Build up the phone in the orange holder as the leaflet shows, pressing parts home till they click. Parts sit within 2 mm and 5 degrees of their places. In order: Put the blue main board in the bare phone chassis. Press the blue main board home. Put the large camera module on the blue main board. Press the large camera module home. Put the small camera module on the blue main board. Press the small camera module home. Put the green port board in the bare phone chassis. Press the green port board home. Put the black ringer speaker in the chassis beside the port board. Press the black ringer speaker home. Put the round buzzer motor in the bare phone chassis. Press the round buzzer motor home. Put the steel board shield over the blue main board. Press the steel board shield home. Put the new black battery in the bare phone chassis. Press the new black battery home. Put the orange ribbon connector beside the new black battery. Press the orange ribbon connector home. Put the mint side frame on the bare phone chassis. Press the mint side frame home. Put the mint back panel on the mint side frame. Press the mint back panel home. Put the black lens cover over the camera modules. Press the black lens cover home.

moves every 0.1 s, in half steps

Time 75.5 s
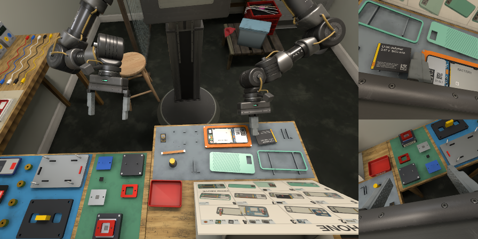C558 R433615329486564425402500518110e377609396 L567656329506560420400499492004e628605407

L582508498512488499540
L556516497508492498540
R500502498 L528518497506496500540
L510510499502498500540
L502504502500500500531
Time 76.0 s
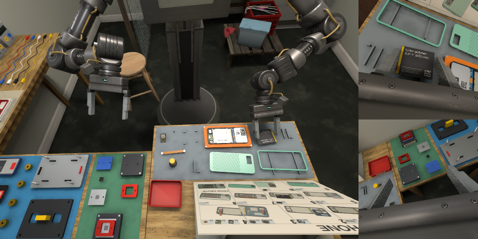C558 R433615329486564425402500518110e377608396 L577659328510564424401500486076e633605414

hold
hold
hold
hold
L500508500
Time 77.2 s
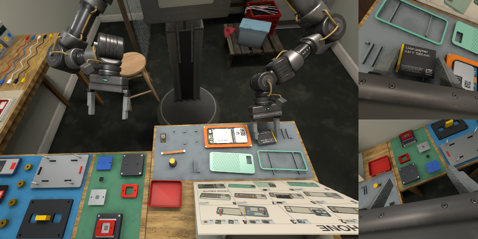C558 R433615329486564425402500518110e377608396 L577661329511564424401500486074e632606414

L484474499500502500500
L456466500500504500500
L426468502500506500500
L404476505500508500500
L396488504500508500500
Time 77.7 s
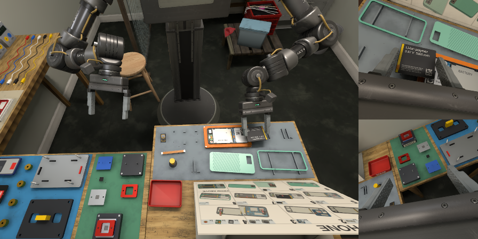C558 R433615329486564425402500518110e377608396 L562654329507564424400501491074e625610409

L394496502500508500500
L396502502500508500500
L408506503500508502500
L426512504500506502500
L452516503500504500500
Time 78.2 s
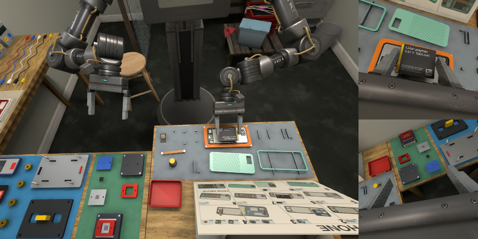C558 R433615329486564425402500518110e377608396 L537655330502564424400500498074e609613396

L478516501
L494510502
L498502502
hold
L500500500500502500500
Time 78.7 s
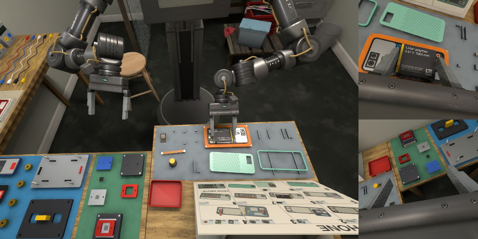C558 R433615329486564425402500518110e377608396 L534657330501564424400500498074e607612394

hold
hold
L500506502
L500512502500502500505
L500508502
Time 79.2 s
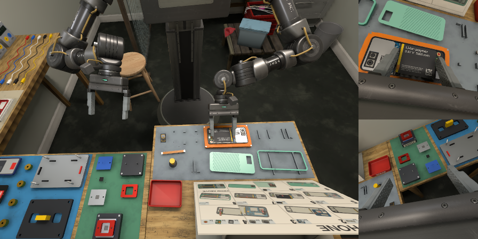C558 R433615329486564425402500518110e377608396 L534659330500565424400500500074e607610393

hold
hold
hold
L502496500
L502492500
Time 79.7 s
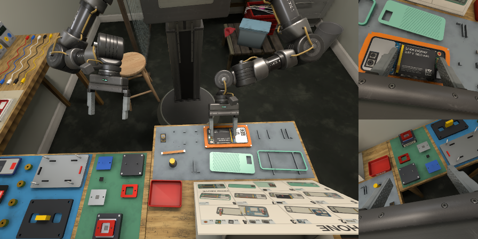C558 R433615329486564425402500518110e377608396 L534658330500565424400500500079e608610393

hold
hold
hold
L500500500500500500466
hold
hold
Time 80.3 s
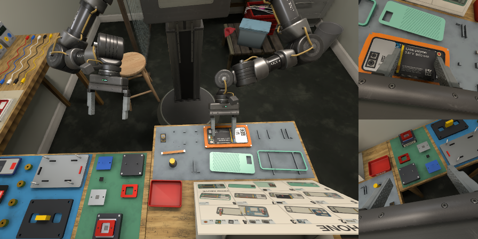C558 R433615329486564425402500518110e377608396 L534658330500565424400500500060e608611393

hold
hold
hold
L500502500
L500508498
L500512498
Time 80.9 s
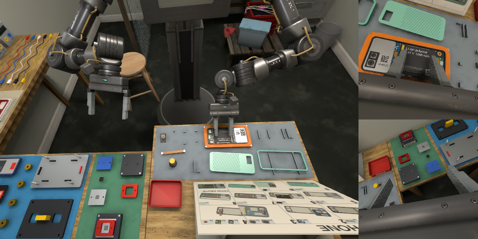C558 R433615329486564425402500518110e377608396 L534659330500565424400500500045e608610393

L500514500
L502514504
L502514502
hold
hold
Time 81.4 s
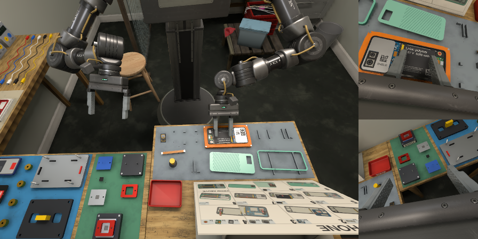C558 R433615330486564425402500518110e377608396 L534659330500564423400500500045e608608391

hold
L490496497502498500500
L472482491500498500500
L445478481498498500500
L423484476498496500540
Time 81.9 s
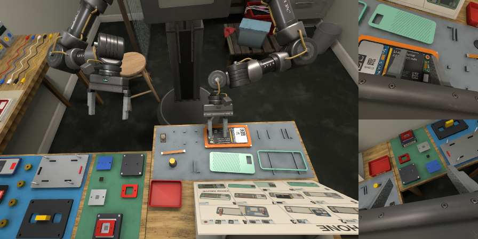C558 R433615329486564425402500518110e377608396 L526656327501563422400500498045e602611390

L411490475498494500540
L407494473498496500540
L407496471498496500540
L407500471498496500540
L407500471496496500530
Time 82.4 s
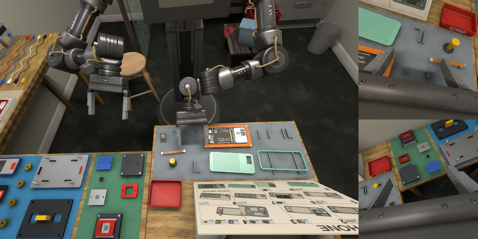C558 R433615329486564425402500518110e377608396 L501655320505562422400500494100e575613383

L409504473496496500500
L419508476498496500500
L433510480
L459512488498498502500
L480514495
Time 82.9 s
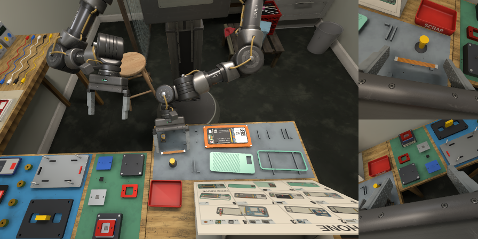C558 R433615329486564425402500518110e377608396 L484658314507560420400500491108e553609380

L496510498
hold
L500500500
hold
L500502502
L500510502
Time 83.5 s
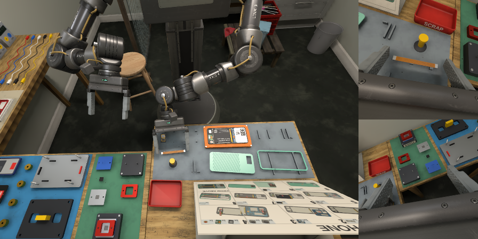C558 R433615329486564425402500518110e377608396 L483659314507560420400499491108e552609380

L500518500
L502516500
L502506500
hold
L500498500502500500486
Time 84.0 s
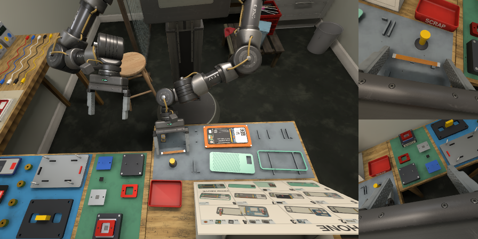C558 R433615329486564425402500518110e377608396 L483662314507560420400500491108e551610380

hold
hold
hold
hold
hold
L504488502500500500497
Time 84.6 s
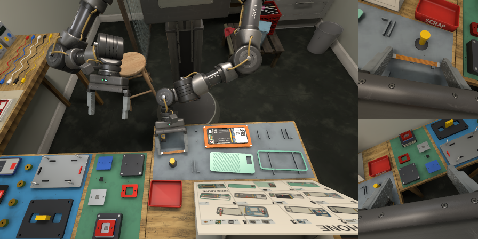C558 R433615329486564425402500518110e377608396 L483661314507561421400500491096e551610380

L514474505
L541468512500502500500
L569468520500504500500
L589476525500504500500
L599486527500504500500
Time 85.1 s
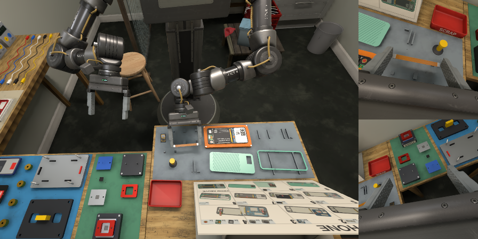C558 R433615329486564425402500518110e377608396 L499654319505561421400500494096e568611380

L601494527500504500500
L601496527498504498500
L601502527498504498500
L599506527500504500500e603480525
L587510525500504500500
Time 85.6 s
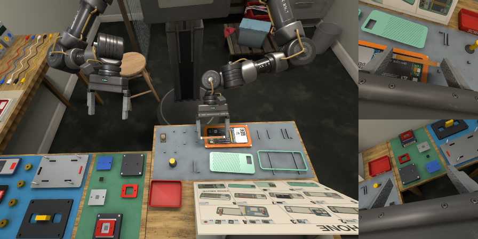C558 R433615329486564425402500518110e377608396 L525654327502560420400500498096e597608385

L571514522500504500500
L545514512
L522516505
L508510500
L502504500
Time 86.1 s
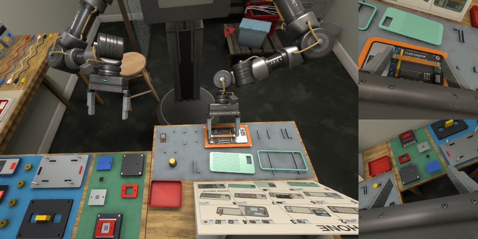C558 R433615329486564425402500518110e377608396 L534657329500560420400500499096e607600385

hold
hold
L500508500
L500514500502500500505
L500510500
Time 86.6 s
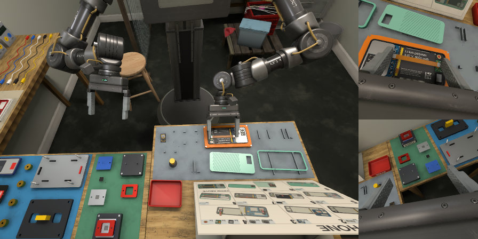C558 R433615329486564425402500518110e377608396 L534659329501561421400500499097e606601385

hold
hold
hold
L498494500
L498490500
L498492500500500500500
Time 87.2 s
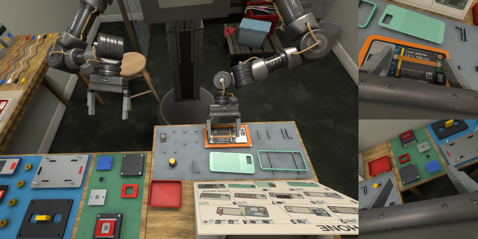C558 R433615329486564425402500518110e377608396 L534658329501561421400500499101e607602386

hold
hold
hold
L480498495500500500460
L458498490500500500460
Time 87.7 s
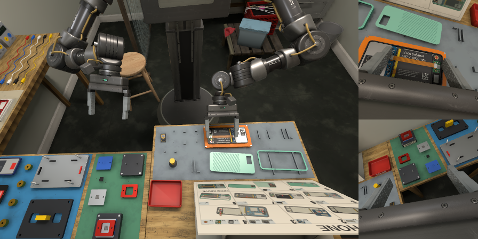C558 R433615329486564425402500518110e377608396 L531658328501561421400500499093e605603386

L441500487500500500460
L437498485500500500460
L451498487500500500460
L470498492500500500460
L486496497500500500460
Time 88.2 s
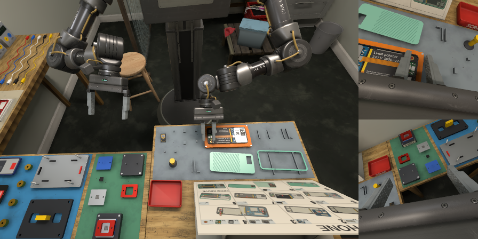C558 R433615329486564425402500518110e377608396 L519657325501561421400500499021e593609384

L496500500500500500472
L500506500
L500510500
L502506500
L506504502
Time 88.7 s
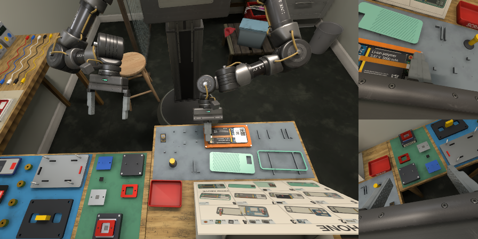C558 R433615329486564425402500518110e377608396 L519658325501561421400500499000e592608383

L508504502
L508504500
L506504500
L506502502
hold
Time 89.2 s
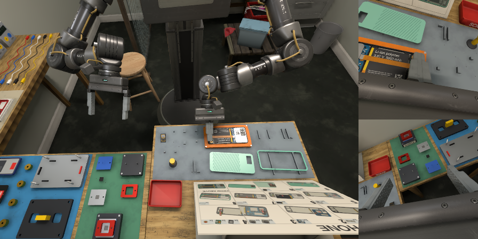C558 R433615329486564425402500518110e377608396 L520659325501561421400500499000e594608384

hold
L500492500
L500486500500500500525
hold
L502496500
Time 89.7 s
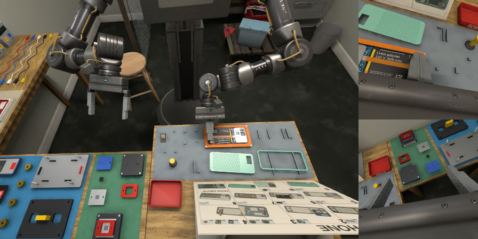C558 R433615329486564425402500518110e377608396 L520657325501561421400500499006e594609384

hold
hold
hold
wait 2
L518500505500500500535
L536500510
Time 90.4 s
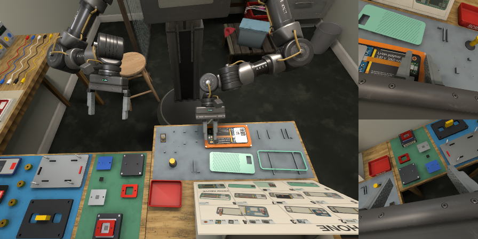C558 R433615329486564425402500518110e377608396 L522657326501561421400500499025e596608385

L551500513
L553500513
L544500510
L528500507
L512506503
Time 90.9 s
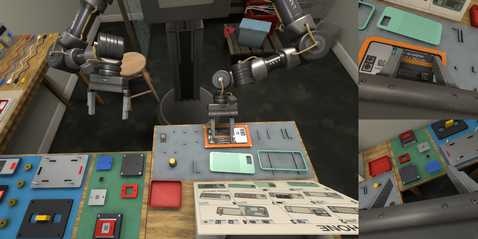C558 R433615329486564425402500518110e377608396 L533657329501561421400500499060e606603387

L504512500
L502514500
L502512500
L502516502
L502520504
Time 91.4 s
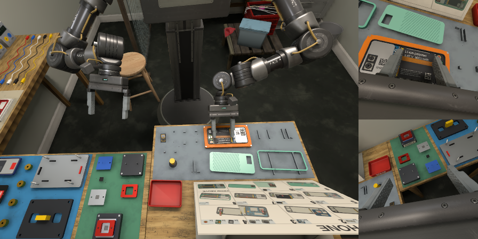C558 R433615330486564425402500518110e377608396 L534659329501560420400500499060e606600384

hold
L502520500
hold
hold
L508500496502510498500e520496509
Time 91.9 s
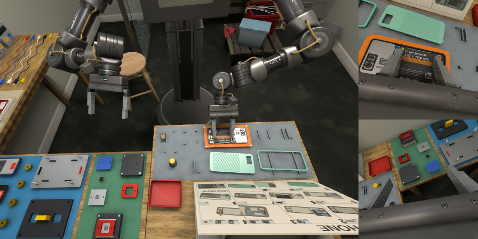C558 R433615330486564425402500518110e377608396 L534659329501560420400500499060e605599383

L515484491500520498500e538472506
L523480481500528498500e548452505
L529486484502534496528e552446507
L531492484502536494500
L531496484502536496500
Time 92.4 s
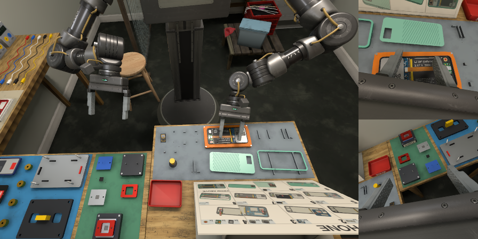C558 R433615329486564425402500518110e377609396 L539656325485560422402503521060e617588385

L531496482502536496500
L533498482502536496500
L531498482500536496500
L531498484500536496500
L531498484502536496500
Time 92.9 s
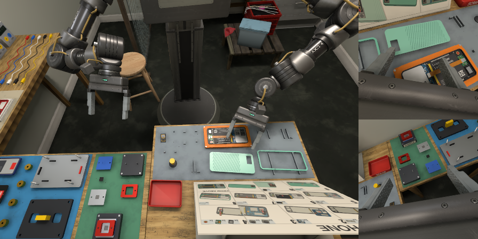C558 R433615329486564425402500518110e377609396 L549655320460562433417507555088e627579390

L531500484502536496500
L531500484502536496500e508474500
L533500484502536496500e502476496
L533500482500536496500e498478494
L531502484500534496500e493482490
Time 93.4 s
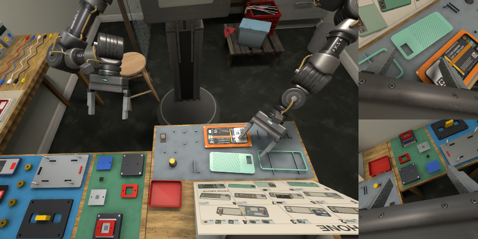C558 R433615329486564425402500518110e377608396 L557655315443565450440509580088e629572390

L531502484502534496500
L531502484502536496500
L531502484502536494500
L531504484502536494500
L531504484502534496500
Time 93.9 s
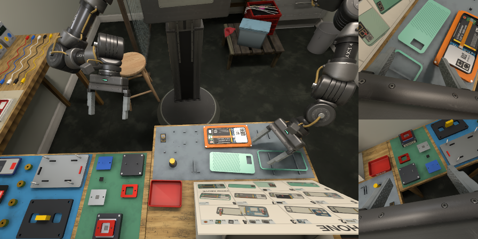C558 R433615329486564425402500518110e377608396 L566656311433569472470509595088e622570384

L533504484500534496500
L533508484500536496500
L531510484502534496500
L523514487502528496500
L514514493500520496500
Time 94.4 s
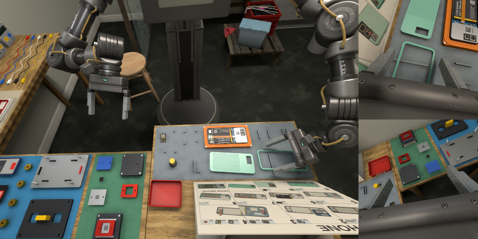C558 R433615329486564425402500518110e377608396 L574658307430571494500509600088e606577375

L506510498500510498500
L502502500500504500500
hold
hold
L502510498
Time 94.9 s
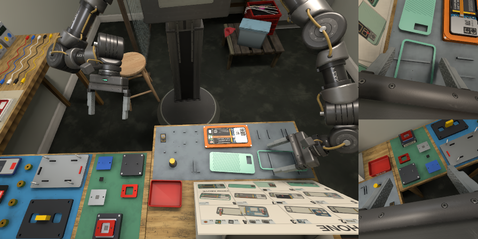C558 R433615329486564425402500518110e377608396 L575659306430571498506509599088e601581374

L504516498
L502512502500500502500
L500504500
hold
hold
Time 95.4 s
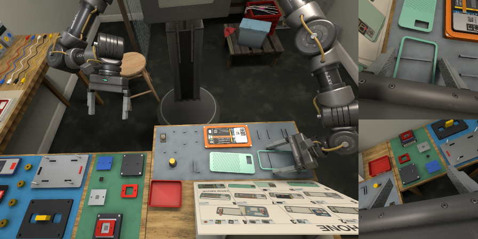C558 R433615329486564425402500518110e377608396 L575662306429571498506509599088e598586374

L500498500500500500486
hold
hold
hold
hold
hold
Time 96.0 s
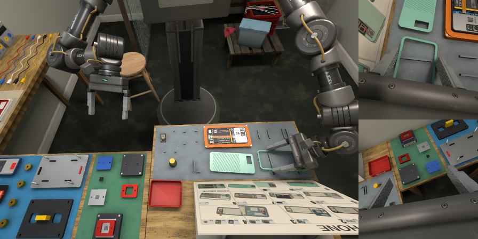C558 R433615329486564425402500518110e377608396 L575662306429571498506509599076e598586374

L498486502
L490472505502498500500
L465466518
L436470537504498500500
L417476548504498500500
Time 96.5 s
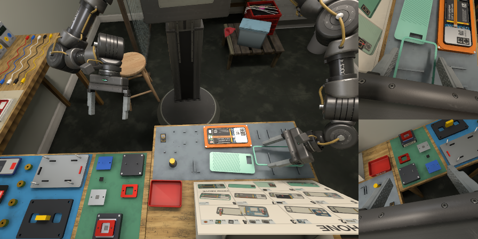C558 R433615329486564425402500518110e377608396 L568656310429571498504507600076e608572375

L407486551504496500500e532462510
L405492551506496500500e520484509
L407496551506498500500e508492504
L407500551506498500500
L407504551506498502500
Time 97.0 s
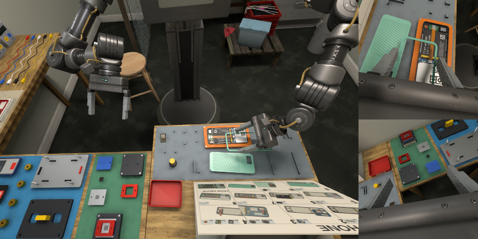C558 R433615329486564425402500518110e377608396 L543654324430571499501503600076e612566376

L420508544504498502500
L434512537502498500500
L459516524502498500500
L479516511
L492510504
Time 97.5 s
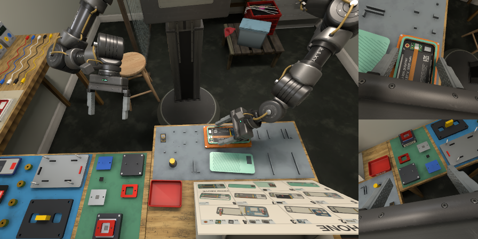C558 R433615329486564425402500518110e377608396 L529657332429571499499500600076e609570375

hold
hold
L502506500
L502510500502500502504
L500508500
